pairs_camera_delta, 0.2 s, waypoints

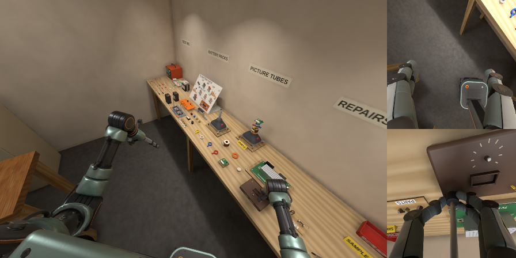R 435 393 747, 32 59 74, -39 -63 67, 16, tips 0 -17 145, 12 16 146, -12 16 146. L -270 81 714, 3 48 88, 98 15 -12, 126, tips 0 75 145, 12 -74 147, -12 -74 147. Base. Head 11 43. Camera 853, 0 -73 -69

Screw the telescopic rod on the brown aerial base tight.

R: position x=-2 y=-1 z=+1 rotation rx=-0.1 ry=+21.1 rz=+19.9 grip=-15 thumb thumb_x=+0 thumb_y=+11 thumb_z=-4 index index_x=+0 index_y=-7 index_z=-3 middle middle_x=+0 middle_y=-8 middle_z=-3 | L: position x=+0 y=+0 z=+0 | base forward=+0 left=+0 turn_left=+0.0
